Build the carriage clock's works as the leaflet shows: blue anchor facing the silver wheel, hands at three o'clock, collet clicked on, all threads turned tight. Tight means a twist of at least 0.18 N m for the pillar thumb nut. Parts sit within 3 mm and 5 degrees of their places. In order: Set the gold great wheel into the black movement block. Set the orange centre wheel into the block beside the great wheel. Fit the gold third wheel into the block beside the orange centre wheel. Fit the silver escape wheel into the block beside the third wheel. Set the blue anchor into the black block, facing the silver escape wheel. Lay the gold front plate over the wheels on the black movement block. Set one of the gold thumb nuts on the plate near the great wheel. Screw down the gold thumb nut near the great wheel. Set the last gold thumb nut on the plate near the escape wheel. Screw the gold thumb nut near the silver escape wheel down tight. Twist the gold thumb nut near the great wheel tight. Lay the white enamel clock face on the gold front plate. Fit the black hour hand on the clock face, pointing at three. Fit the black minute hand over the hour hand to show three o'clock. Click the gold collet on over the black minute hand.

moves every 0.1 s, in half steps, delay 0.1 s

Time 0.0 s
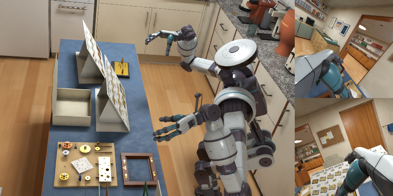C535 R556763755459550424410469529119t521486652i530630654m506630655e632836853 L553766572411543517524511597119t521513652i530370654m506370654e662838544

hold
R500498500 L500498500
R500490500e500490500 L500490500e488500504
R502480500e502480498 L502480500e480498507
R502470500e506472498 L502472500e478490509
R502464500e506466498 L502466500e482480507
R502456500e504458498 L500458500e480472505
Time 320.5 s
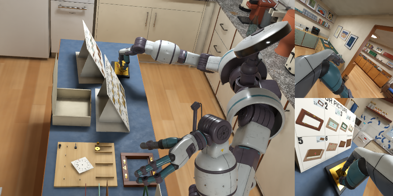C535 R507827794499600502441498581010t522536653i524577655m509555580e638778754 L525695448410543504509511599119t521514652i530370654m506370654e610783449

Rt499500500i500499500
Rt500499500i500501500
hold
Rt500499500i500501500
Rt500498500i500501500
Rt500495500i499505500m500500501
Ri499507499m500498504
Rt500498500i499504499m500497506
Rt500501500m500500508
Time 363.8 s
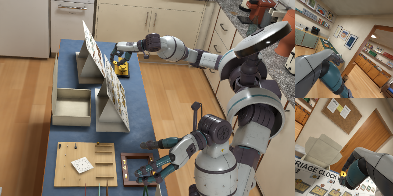C535 R494767707463592514409461513010t522536653i523577655m509555582e627771755 L525695448410543504510511599119t521514652i530370654m506370654e610783449

R511522609499506498500e573452532
R508530609497506495500
R508536609496506493500
R508536609495504492500
R510536608496504491500
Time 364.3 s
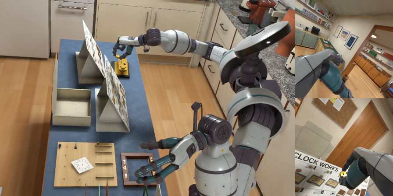C535 R497773735466593514409464519010t522536653i523577655m509555582e644759763 L525695448410543504510511599119t521514652i530370654m506370654e610784449

R510538608496504491500
R509540606496504491500
R509538606495506489500
R509538606495506489500
R510538608495504492500
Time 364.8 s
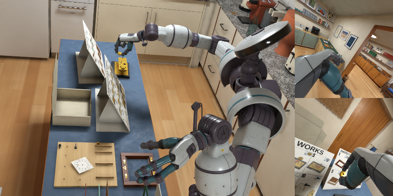C535 R499784763475596511407473524010t522536653i523577655m509555582e651750766 L525695448410543504510511599119t521514652i530370654m506370654e610783449

R510538608495504492500
R510538608496504491500
R510538608496504491500
R509540606495506489500
R509540606495506489500
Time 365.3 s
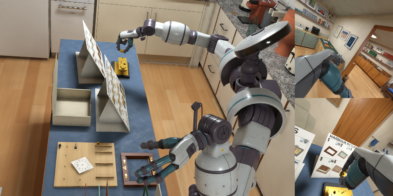C535 R502794791484598507406483528010t522536653i523577655m509555582e649749766 L525695448410543504510511599119t521514652i530370654m506370654e610783449

R507538607496504491500
R508540609496504491500
R510540608496506491500
R510546601498506489500
R507564569500504493500
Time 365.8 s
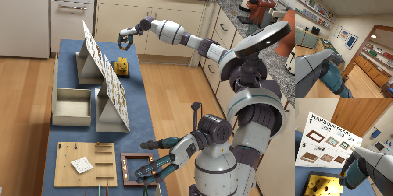C535 R504804819493600501406493532010t522536653i523577655m509555582e635757763 L525695448410543504509511599119t521514652i530370654m506370654e610783449

R501580535
R500578512
R501556502
R502530499
R499512498502500499500
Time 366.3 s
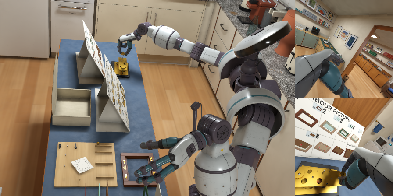C535 R505821829496600501406496534010t522536653i523577655m509555582e625764758 L525695448410543504509511599119t521514652i530370654m506370654e610783449

hold
hold
hold
R502504499
R501508497
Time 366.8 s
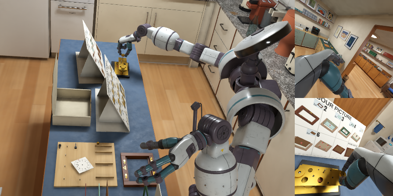C535 R505823828497600502406496533010t522536653i523577655m509555582e625764758 L525695448410543504509511599119t521514652i530370654m506370654e610783449

R501510497
R499508498
R498506501
hold
R499502503
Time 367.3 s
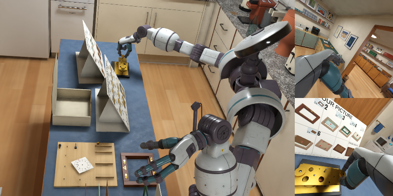C535 R505825828497600502406496533010t522536653i523577655m509555582e625765757 L525695448410543504509511599119t521514652i530370654m506370654e610783449

R499504503
hold
R499504498
R499504498
R500506500
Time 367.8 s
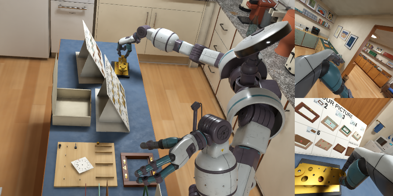C535 R505826828497600502406496533010t522536653i523577655m509555582e624765757 L525695448410543504509511599119t521514652i530370654m506370654e610783449

R500506500
R500508500
R500498500
R500498500
hold
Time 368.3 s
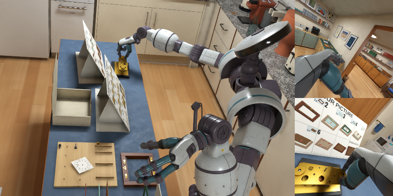C535 R505827828497600502406496533010t522536653i524577655m509555582e624766757 L525695448410543504509511599119t521514652i530370654m506370654e610783449

hold
hold
hold
R500500500500516500500
R500498500500532500500
R500498500500538500500
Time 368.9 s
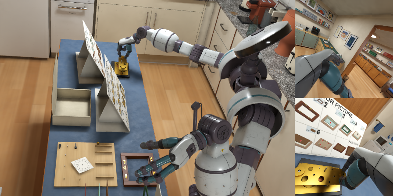C535 R505827828497600501407497537010t522535653i524577655m509555582e625766757 L525695448410543504509511599119t521514652i530370654m506370654e610783449

R500498500500538500500
R500500500500538500500
R500500500500538500500
R500500500500538500500t502505499i501494498m500501499
R499500498502540499500
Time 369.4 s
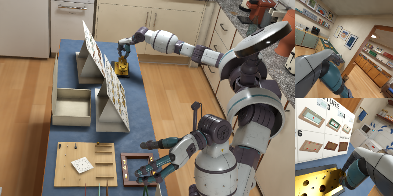C535 R505827828497600502425497566010t521535653i524577655m509555582e627766757 L525695448410543504509511599119t521514652i530370654m506370654e610783449

R500500500502540499500
R500498500502536499500
R501498497500522500500
hold
R500498500502502499500
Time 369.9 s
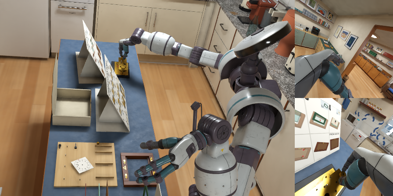C535 R505827829498600503449496586011t522535653i524577655m509556581e624769756 L525695448410543504509511599119t521514652i530370654m506370654e610783449

hold
Rt501505499i500495498
Ri500495499m500500501
Rt501506499
Rt500503500i500497500
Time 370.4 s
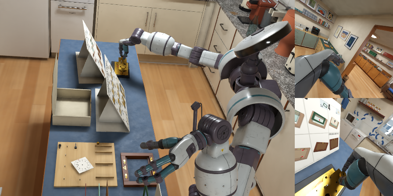C535 R505827829498600504450496586011t522535653i523577655m509556581e624769755 L525695448410543504509511599119t521514652i530370654m506370654e610783449

Rt501500500i501500500m500500499
Rt500499500i500500499m500500499
Ri500501499
Rt500499500
Rt500499500i500502500
Rt500496499i499504500
hold
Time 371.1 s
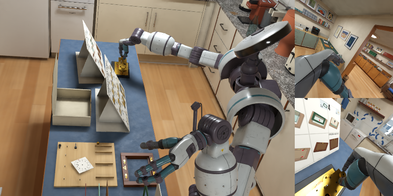C535 R505827829498600504450496586014t522533653i524579655m509555581e624769756 L525695448410543504509511599119t521514652i530370654m506370654e610783449

Rt500498500i499504500m500501504
Rt500501500m500499508
R506502498497500499500
R513502499493500497500t500501500m500501504
R522500498493498497500m500500503
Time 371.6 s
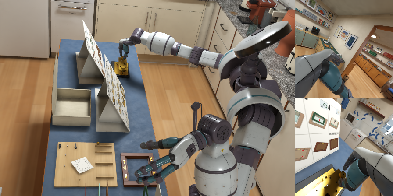C535 R505827828499600503450497587018t522531653i523584655m509554588e625768756 L525695448410543504509511599119t521514652i530370654m506370654e610783449

R528500492m500500503
R530500483m500500502
R524500475m500500502
R517498470
R506500468i501494499
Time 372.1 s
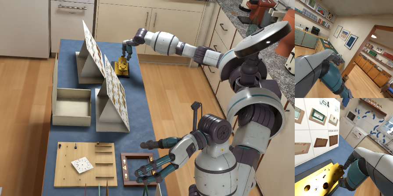C535 R512827826500600501449499586020t522531653i522589655m509555591e632767758 L525695448410543504510511599119t521514652i530370654m506370654e610783449

R494500468i501493499m500500501e507496503
R484500472
R475500476i501496500
R470500483
R472502494i500501500
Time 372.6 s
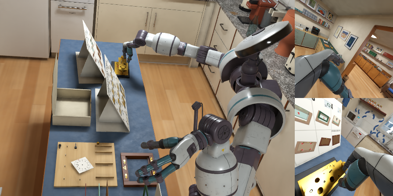C535 R511827819500600500450500586016t522531653i523581654m509555592e634767759 L525695448410543504509511599119t521514652i530370654m506370654e610783449

R475502502i500502500
R478500507i499503500
R483498514500500500500
R486500519
R490500521
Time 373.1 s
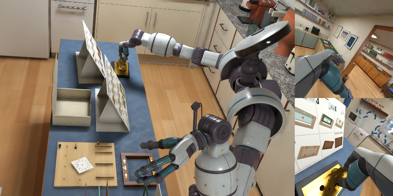C535 R505827819500600500449500586017t522531653i523582654m509555593e627769756 L525695448410543504509511599119t521514652i530370654m506370654e610783449

R496502524i499504501
R503500524
R510500522
R515498519
R516498514
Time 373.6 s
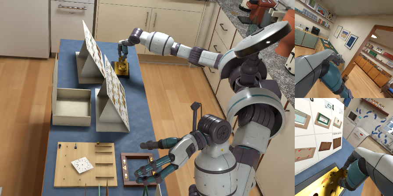C535 R504827825500600500449500586019t522531653i523586655m509555593e623769755 L525695448410543504509511599119t521514652i530370654m506370654e610783449

hold
R503500501
Ri500497499
Ri500496499
R506500501
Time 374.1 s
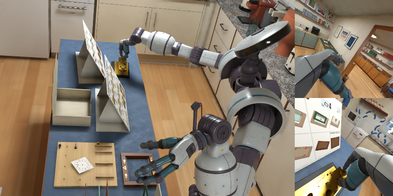C535 R506827827500600500449500586019t522531653i522587655m509555593e625768756 L525695448410543504509511599119t521514652i530370654m506370654e610783449

R512502504
R518502503500502500500i501495499
R522502498
R521500491i501494499
R519500485
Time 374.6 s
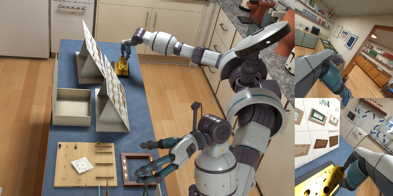C535 R509827827500600500450500587020t522531653i522587655m509555593e628768757 L525695448410543504510511599119t521514652i530370654m506370654e610783449

R515498479i501493499
R510498475i501492499
R502498473
R493498471i501492499
R488500474i500497500
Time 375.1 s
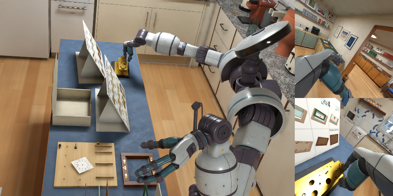C535 R513827823500600500451500587017t522531653i523582654m509555593e634767759 L525695448410543504509511599119t521514652i530370654m506370654e610783449

R480500477i500498500
R478500484i500503500
R479500490i499505500
R479502497i499505500
R478500502i499504501
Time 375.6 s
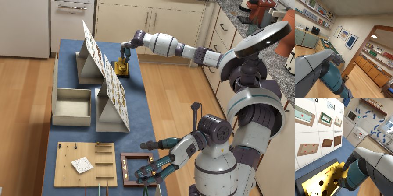C535 R508827818500600500450500587016t522531653i523581654m509555593e630769757 L525695448410543504509511599119t521514652i530370654m506370654e610783449

R478502507i499505501
R481500515
R486500519i499505501
R492500522
R498500523
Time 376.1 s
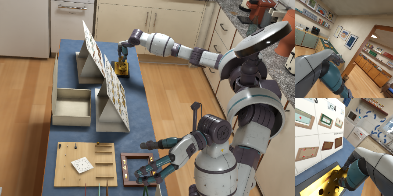C535 R504827821500600500450500587018t522532653i522585655m509555593e625770755 L525695448410543504509511599119t521514652i530370654m506370654e610783449

R502500522
R509500521
R514500517i500499500
R519500514
R520500509e519488511
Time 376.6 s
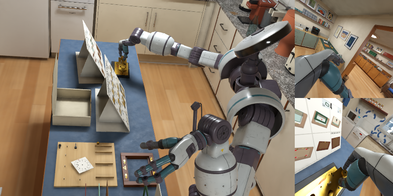C535 R505827826500600500450500587019t522531653i522587655m509555593e623769755 L525695448410543504509511599119t521514652i530370654m506370654e610783449

R522498505i500497499e525488513
R523500499
R521500491i501496499
R517498486i501494499
R513498480
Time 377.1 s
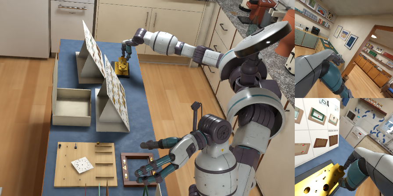C535 R511827827500600500450500587020t522531653i522588655m509555593e630767758 L525695448410543504510511599119t521514652i530370654m506370654e610783449

R508500476i501493499
R502500473i501492499
R496500472i501491499
R488500474i501496499
R479502475
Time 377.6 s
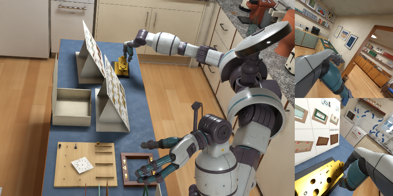C535 R513827822500600501451500587017t522531653i523582655m509555593e635766759 L525695448410543504510511599119t521514652i530370654m506370654e610783449

R476502482
R477502491i499503501
R479500497i499504501
R478500502i499504501
R479500508i500504501
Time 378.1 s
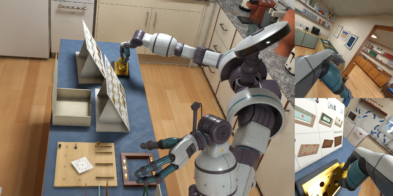C535 R507827818500600500450500587016t522531653i523581654m509555593e630768757 L525695448410543504509511599119t521514652i530370654m506370654e610783449

R481500515i499505501
R485500517
R491502520i499504500
R498500523i499503500
R503500524
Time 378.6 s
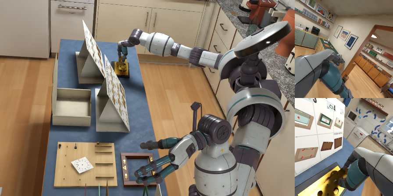C535 R503827822500600500450500587019t522531653i522586655m509555593e624769755 L525695448410543504509511599119t521514652i530370654m506370654e610783449

R509500521
R514498517i500499500
R513500513i500498500
Ri500497500
Ri500497500
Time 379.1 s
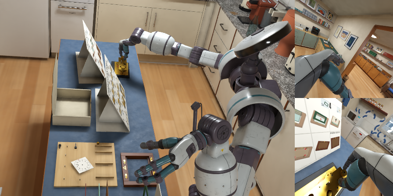C535 R506827827500600500450500587019t522531653i522587655m509555593e624769756 L525695448410543504509511599119t521514652i530370654m506370654e610783449

hold
Ri501496499
R506500501
R514498503
R520498501502500499500i500496499
R524498497
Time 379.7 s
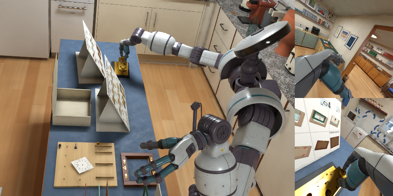C535 R507827827500600500450500587019t522531653i523586655m509555593e625768756 L525695448410543504509511599119t521514652i530370654m506370654e610783449

R522500490i500494499
R522500486
R515500479i501493499
R508500476i501492499
R502500473497498499500
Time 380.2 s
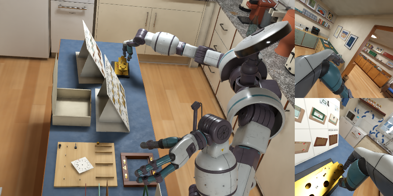C535 R513827825501600501450499587019t522531653i522586655m509555593e632767758 L525695448410543504510511599119t521514652i530370654m506370654e610783449

R494500473
R488500474
R482500476
R479500482i500502500
R477502491i499504501
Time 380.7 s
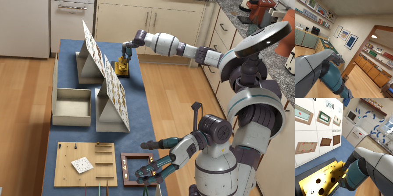C535 R511827819501600500450500586015t522531653i523579654m509555593e633768758 L525695448410543504509511599119t521514652i530370654m506370654e610783449

R477500498i499505501
R478500502
R481500507i500504500
R483500514i499506500
R483500518i499507501
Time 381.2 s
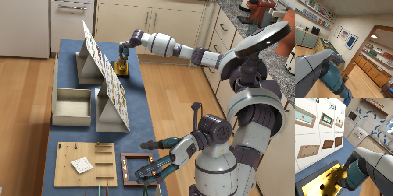C535 R505827819501600500450501586016t522531653i523581654m509555593e627770756 L525695448410543504509511599119t521514652i530370654m506370654e610783449

R490502521
R498500523i499504501
R504500521i499500500
R509500521i500499500
R512500519i500498500e507490507
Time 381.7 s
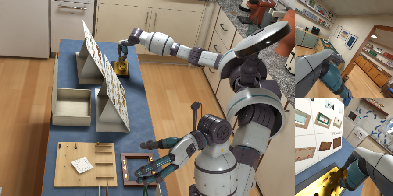C535 R504827825501600500449501586019t522531653i522587655m509555593e623769755 L525695448410543504509511599119t521514652i530370654m506370654e610783449

R517500515i500497500
R521500510
R524498504
R524500497i501496499
R522500490i501495499
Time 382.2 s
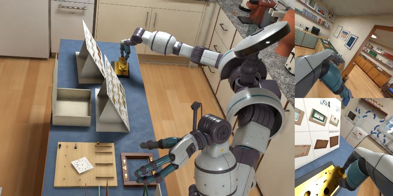C535 R509827827501600500450500586020t522531653i522588656m509555593e626768757 L525695448410543504510511599119t521514652i530370654m506370654e610783449

R517500486
R513498480i501493498
R508500476i501492498
R502500473
R494498473i501493499
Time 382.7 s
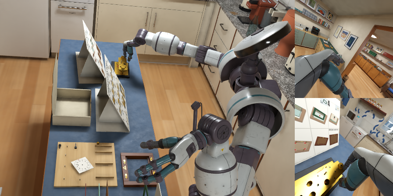C535 R513827824501600500450500587017t522531653i523583654m509555593e633766759 L525695448410543504510511599119t521514652i530370654m506370654e610783449

R489498476i500497500
R480498477i500498500
R476500482i500502501
R478502488i500503501
R479500497i500504501
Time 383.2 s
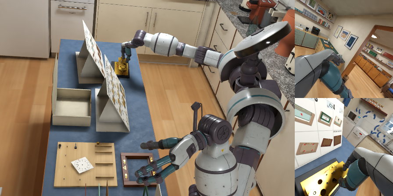C535 R509827818501600500450500586016t522531653i523581654m509555593e632768758 L525696448410543504509511599119t521514652i530370654m506370654e610783449

R478500502i499503500
R479500509
R483500514i499504500
R486502519
R491502520i499504501
